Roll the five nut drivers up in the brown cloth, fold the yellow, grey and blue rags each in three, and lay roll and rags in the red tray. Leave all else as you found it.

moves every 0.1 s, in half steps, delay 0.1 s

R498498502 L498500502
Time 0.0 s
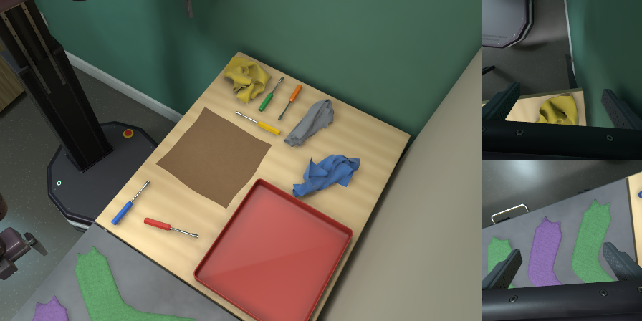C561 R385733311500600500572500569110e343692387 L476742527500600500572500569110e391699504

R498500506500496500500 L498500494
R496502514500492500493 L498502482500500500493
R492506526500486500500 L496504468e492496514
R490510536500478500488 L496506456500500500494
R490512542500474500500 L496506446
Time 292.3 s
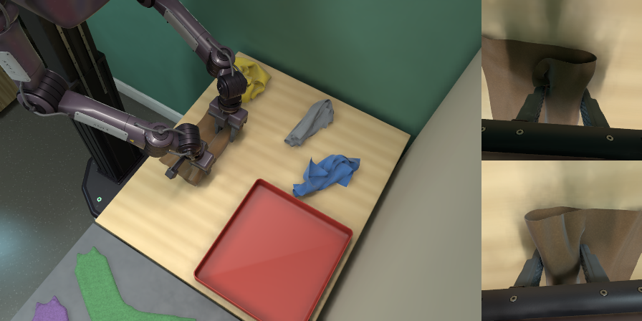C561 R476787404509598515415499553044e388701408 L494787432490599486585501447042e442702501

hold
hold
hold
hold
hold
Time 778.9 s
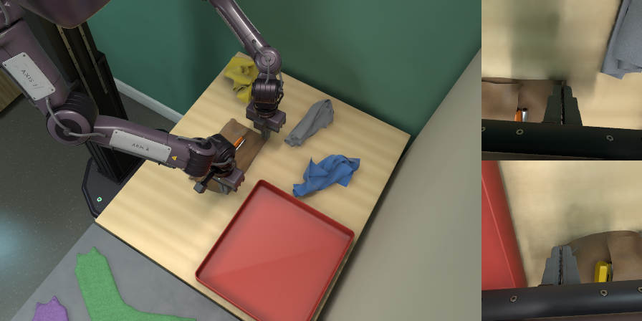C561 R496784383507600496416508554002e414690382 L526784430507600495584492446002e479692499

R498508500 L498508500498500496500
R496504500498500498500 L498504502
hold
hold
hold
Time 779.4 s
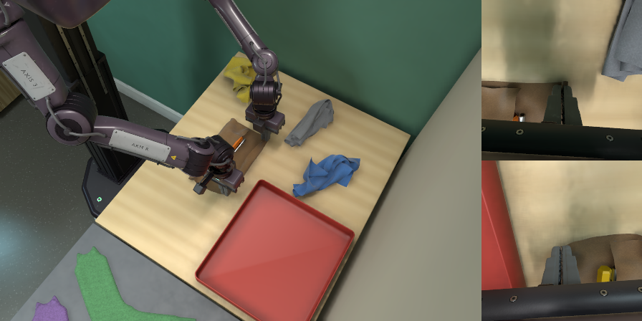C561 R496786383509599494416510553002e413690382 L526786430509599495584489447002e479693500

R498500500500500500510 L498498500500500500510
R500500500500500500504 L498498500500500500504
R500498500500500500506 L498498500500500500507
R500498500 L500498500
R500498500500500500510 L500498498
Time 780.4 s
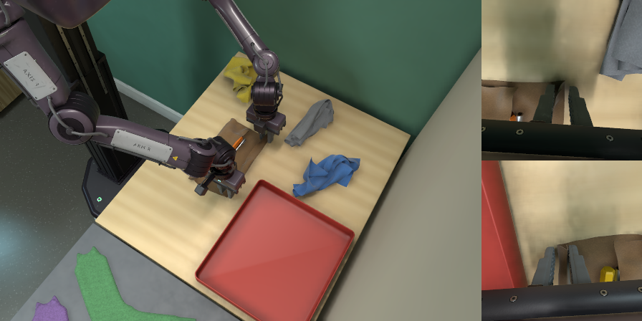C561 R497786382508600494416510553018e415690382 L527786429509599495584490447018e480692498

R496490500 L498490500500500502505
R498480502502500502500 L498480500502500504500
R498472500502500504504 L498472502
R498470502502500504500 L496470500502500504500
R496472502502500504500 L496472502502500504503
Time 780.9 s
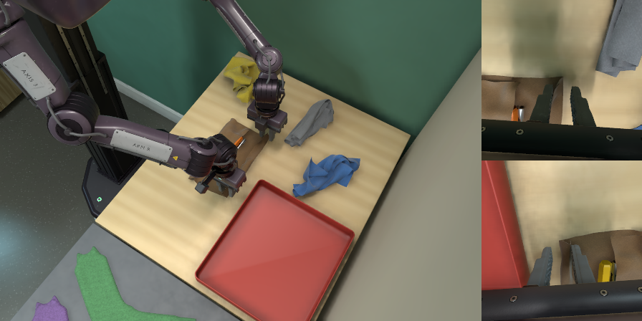C561 R497782382507600495416508554025e414690382 L527782429507600495584492447023e480692498

R494480504504500504500 L494480502502500504500
R492490506 L490490504
R484496512502500502500 L482496506502500502500
R474498518502500504503 L472498510502500502500
R468500524 L462500512502500502500
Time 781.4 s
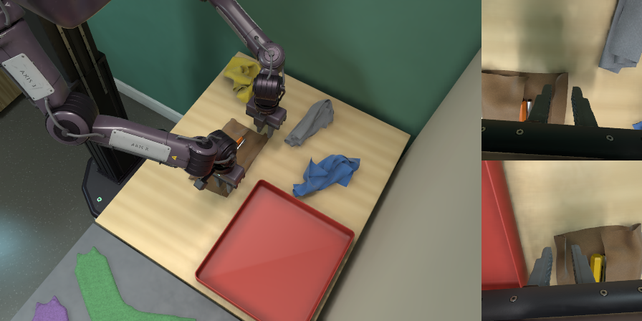C561 R494778384504600498416504554025e413690382 L524778430504600497584496446026e479693498

R464500530500500502504 L456500514502500502503
R460500532500500502500 L454500514502500502500
R462502530502500502500 L456500514502500502504
R466502526502500502500 L460502512502500502500
R474502522502500502500 L468502510502500502500
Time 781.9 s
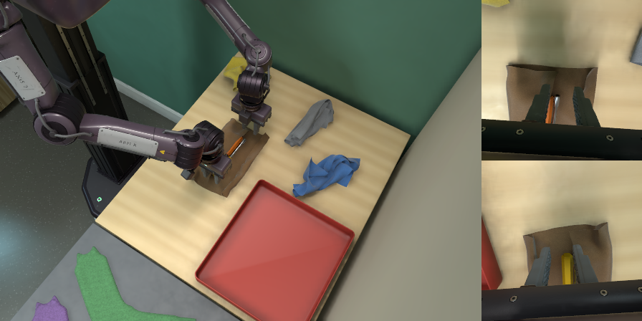C561 R485779391502600499416502554029e405694384 L513779433502600499584498446030e473696503

R482502514 L480502506
R490504506500500502503 L488504504500500502500
R494506502500500502500 L494506502
R498506502 L498506500
R498508500 L500508500
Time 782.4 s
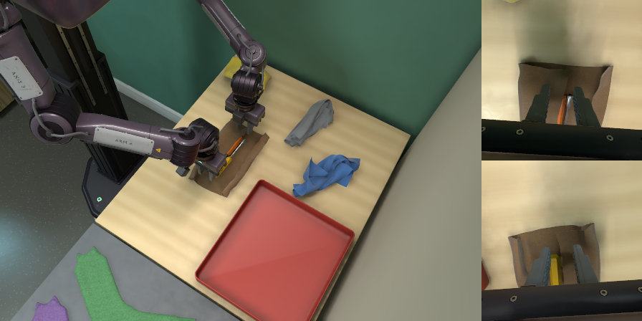C561 R482780394500600500416500554029e403695386 L509780434500600500584500446030e470697505

R498512500 L498512502
R498514500 L498514502
R498516500 L498516500
R498516500 L498516500
R498516502 L498514502
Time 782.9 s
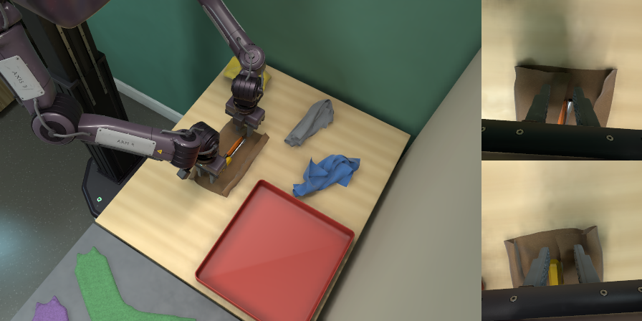C561 R482784394500600500416500554032e404695385 L509784434500600500584500446030e471696504

R498512502 L498512502
R498508502 L498508500
hold
hold
hold
hold
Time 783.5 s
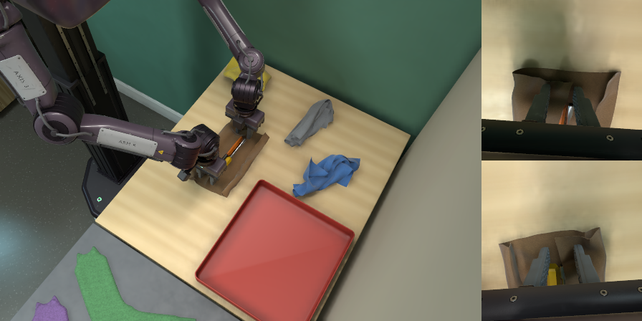C561 R482787394500600500416500554032e405695385 L509787434500600500584500446030e472696504

R498498500500500500497 L498500502
hold
R498498500500500500493 L498500502500500500495
L496498502
R496500502500500500488 L496498504500500500490
R494500504 L496498504
R492498504500500498496 L494500504500500500488
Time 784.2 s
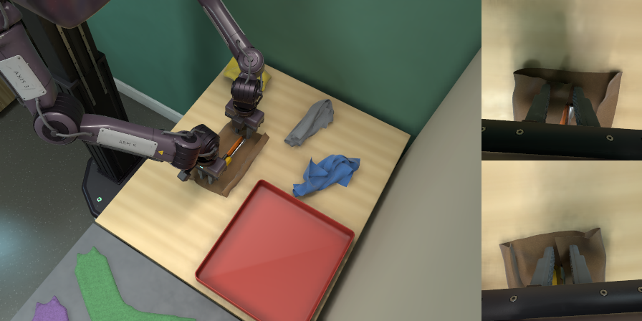C561 R481787394500600500416500554020e404695385 L509787435500600500584500446029e472696504

R492498504 L492500504
R490500504500500500492 L492498506500500500492
R492498504 L492498506
R492498504500500500495 L492498504500500500495
R494498504 L494498502
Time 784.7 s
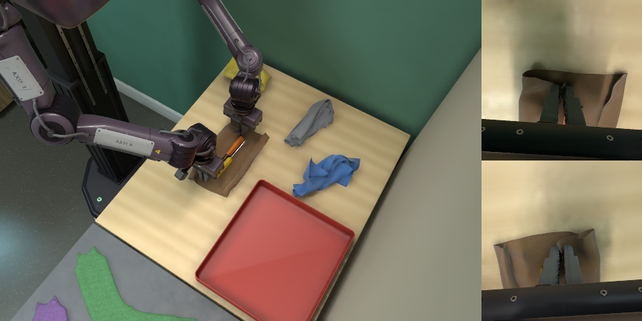C561 R480787395500600500416500554006e402695385 L507787436500600500584500446007e471696506

R494498504 L494498504
hold
hold
hold
R498500500
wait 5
R498496500 L498496500
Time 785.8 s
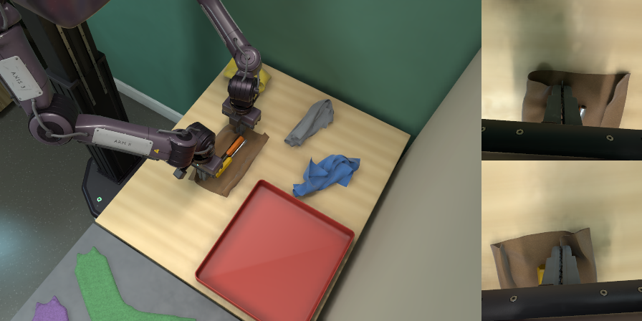C561 R479787396500600500416500554002e402695385 L507787436500600500584500446002e471697506

R496494500 L498494502
R494492502 L496492502
R494490502 L496488504
R494488502 L494486504e490504498
R494486502 L494486506
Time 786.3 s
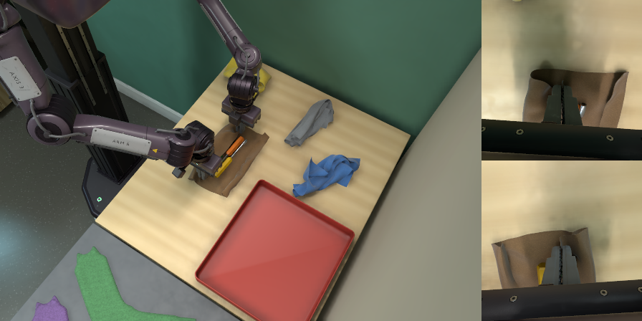C561 R478785396500600500416500554002e400696385 L506785437500600500584500446002e470697507

R494486500 L496486504
R494486500 L496488504502498500500
R494488502502500500500 L496488504
R494490502 L496488504
R494490500 L496490504
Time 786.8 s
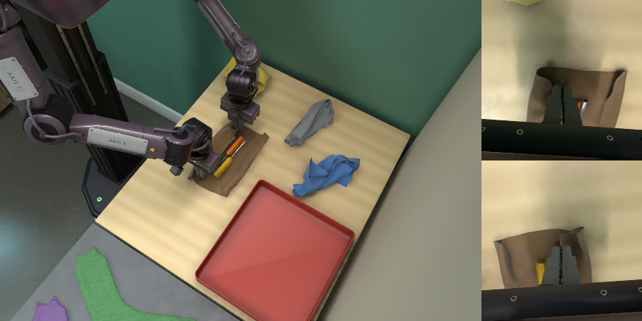C561 R477782396500600501416500554002e399696385 L505782438500600500585500447002e467698508

R496492500
L498496500
hold
hold
hold
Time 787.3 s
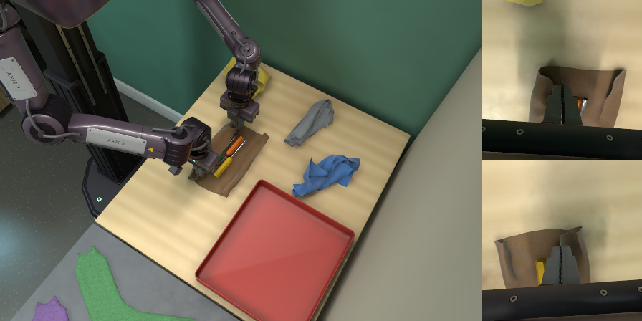C561 R477781396500600501416500554002e398697386 L505781438500600501585500447002e467698508

hold
R496494504 L496496504
R492492504 L492492506
R490488506500500502500 L490488508
R488484508 L488484510500502502500
R486484510500500502500 L486484512
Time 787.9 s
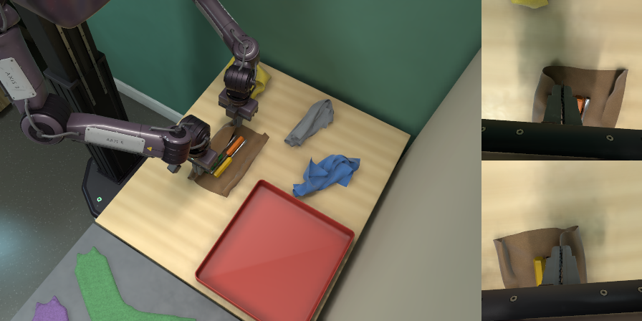C561 R476779397500600501416499554002e397697386 L504779439500600501585501447002e465698509

R486486510 L484484512502500502500
R486486508500500502500 L484486512
R484488508 L484490510
R484492508502500502500 L484492512500500502500
R486494510502500502500 L484494512
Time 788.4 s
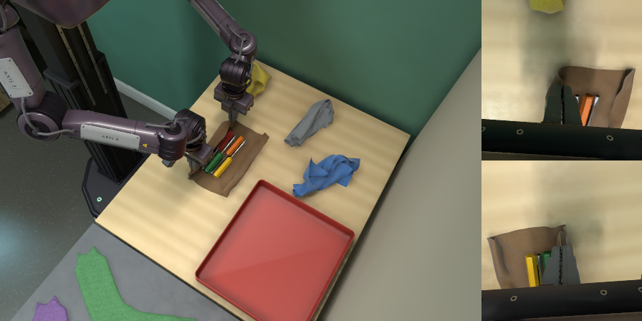C561 R472775399498600501416498554002e394698389 L500775442498600501584502447002e461699511

R484498512 L480498510502500502500
R482500512500500502500 L482500512
R482500510 L480500512502500502500
R480502512502500502500 L480502514
R480506512502500504500 L480504512502500502500
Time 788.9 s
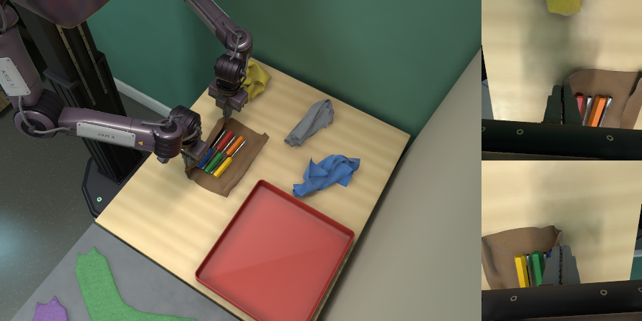C561 R468775402496600502416496553002e391699391 L495775445496600502584504447002e457700512

R482506512 L480506512
R484506512 L482508512500500502500
R484508510502500502500 L484508510500500502500
R486508508 L486508508
R488508506502500502500 L488508508502500502500
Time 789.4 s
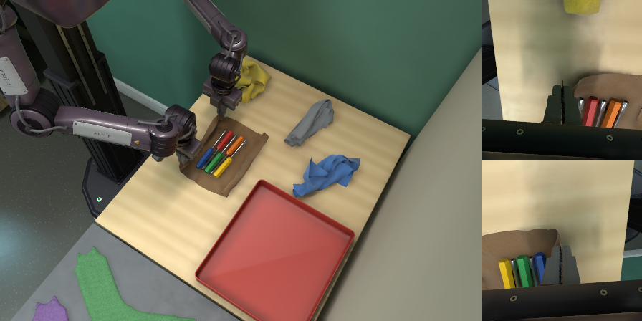C561 R463777405494600503416493553002e389700392 L491777448495600503584506447002e455700515

R490510506 L490510506
R490512506 L490512506502500502500
R490514504500500502500 L490514506
R492514504502500502500 L492514506500500502500
R494514504502500502500 L494514504500500502500
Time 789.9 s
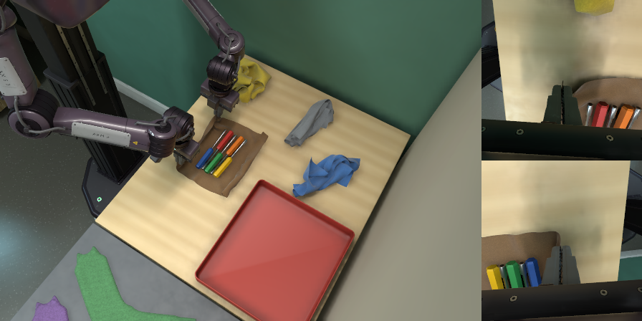C561 R461781406492600504416491553002e388699391 L488781449493600505584508447002e455700516

R494514502 L494514502502500502500
R496512502 L496512502
R496508502 L496508500
hold
hold
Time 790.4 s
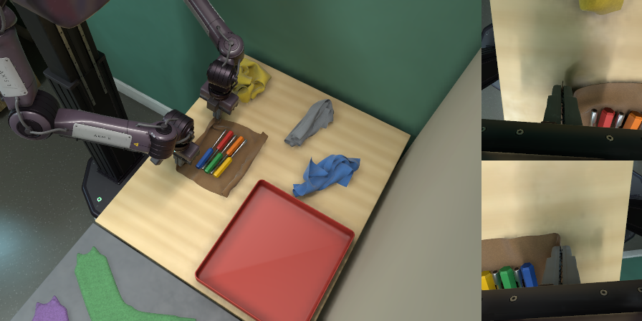C561 R460784406492600505416490553002e388699390 L488784450492599506584510447002e457699516

hold
R498500500502500502510
R498502500502500502507
hold
R498502500500500500511
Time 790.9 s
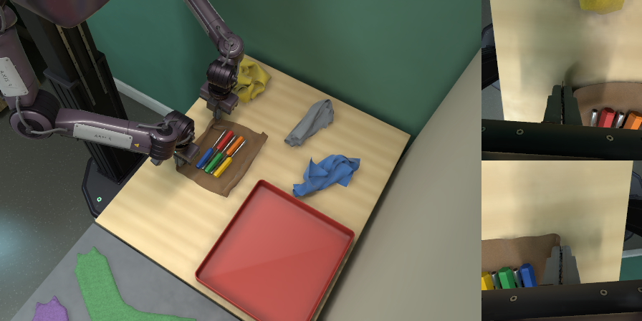C561 R460784407491599506416489553002e389699391 L488784450492600506584510447002e457699516

hold
R498500502500500500507
hold
R500500500500500500503
R500496500
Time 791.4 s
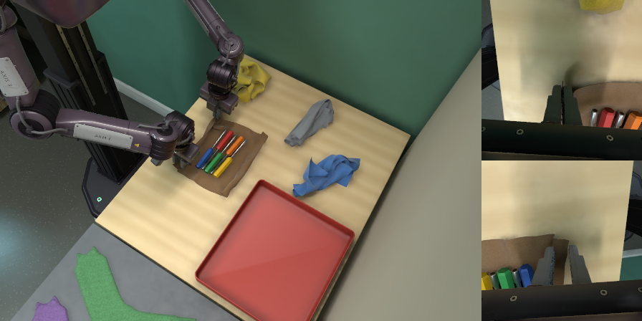C561 R460785407490599506416489553022e389699391 L488784450492600506584510447002e457699516

R498490500500500498503
R498480500498500496500
R498474498
R500472500498500498500
R502474500498500498504
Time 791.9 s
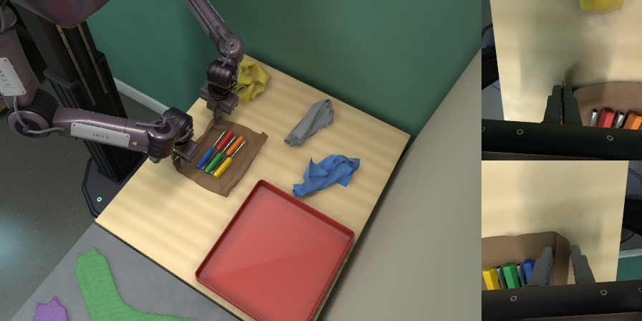C561 R460780406492600505416491553025e387699391 L488784450492600506584510447002e457699516

R502484500498500498500
R504492502498500496500
R510496504
R518496506498500496504
R526498510
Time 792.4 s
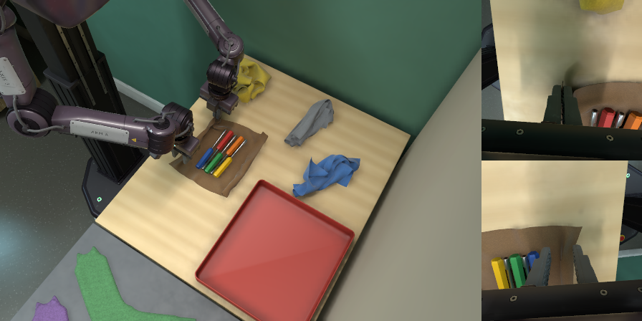C561 R463777407495600503416494553033e387700392 L488784450492600506584510447002e457699516

R530498512498500498500
R534498516498500496500
R538498518498500496500
R540498516498500496500
R538496516498500496503
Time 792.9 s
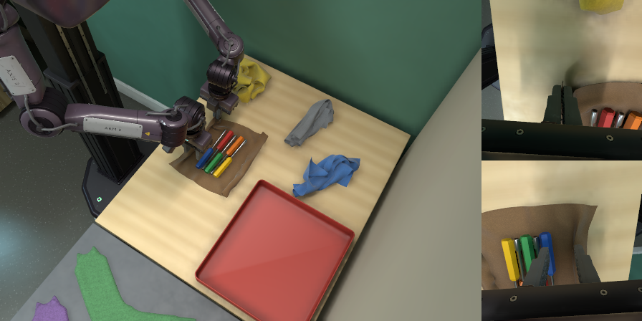C561 R472777411498600501416497554033e394699392 L488784450492600505584510447002e457699516

R530498514
R520498510
R510498506
hold
hold
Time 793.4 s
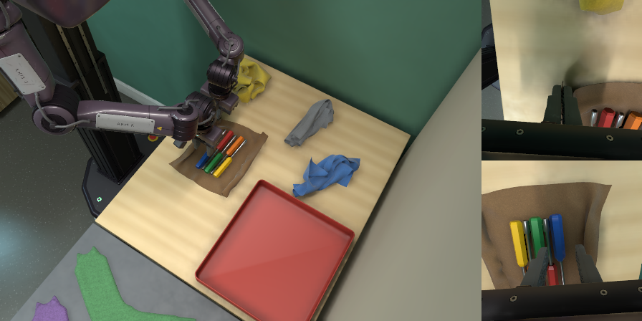C561 R479777413499600501416499554036e400698393 L488784450492600505584510447002e457699516

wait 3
R498500500
R500504502
R502506504
R502506506
R502508504498500498497
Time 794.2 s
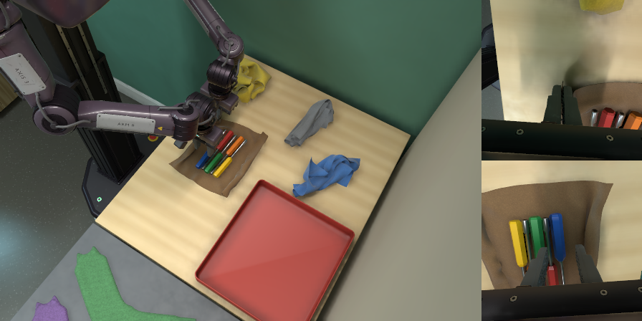C561 R479778414499600501416499554036e401698393 L488784450492600505584510447002e457699516

R502508504
R502508504
R502508504
R500508504500500500496
R500508504
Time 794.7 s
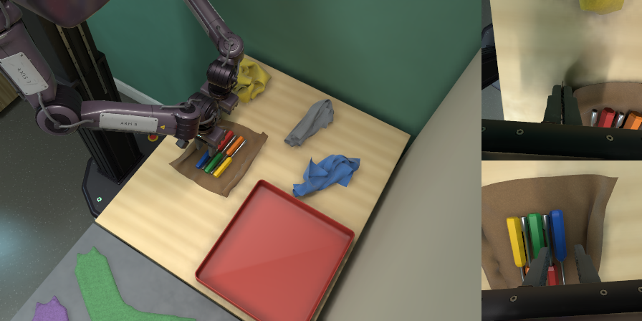C561 R480781415500600500416500554033e403697392 L488784450492600505584510447002e457699516

R498510502500500498500
R498510500
R498510498
R498508500
R498506502
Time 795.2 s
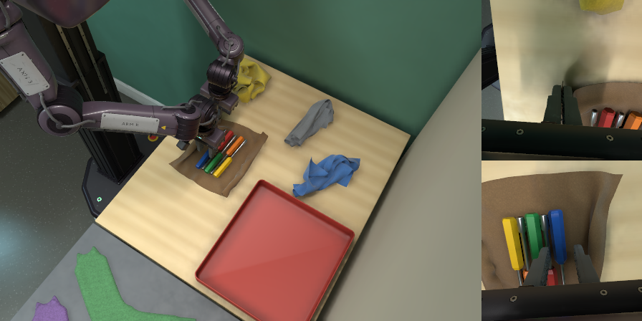C561 R480784415500600500416500554032e403697392 L488784450492600505584510447002e457699516

R496502502
R494500502
R490498504
R490498504
R490500504
